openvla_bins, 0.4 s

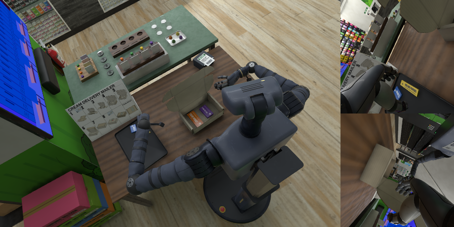R 314 -204 1370, -84 -8 53, -33 86 -40, 62, tips 15 8 124, 21 85 125, 4 85 125, -12 86 121, -27 88 109. L -155 73 1361, -9 49 86, 8 87 -49, 72, tips 15 -3 124, 21 -90 126, 4 -90 126, -12 -91 122, -27 -90 109. Base. Camera 2111, -19 -47 -86

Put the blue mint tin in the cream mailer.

128 128 128 128 128 128 166 128 128 128 128 128 128 128 128 128 128 128 128 128 128 128 56 123 176 126 97 96 195 128 128 128 128 128 128 128 128 128 128 127 128 128 128 128 128 128 128
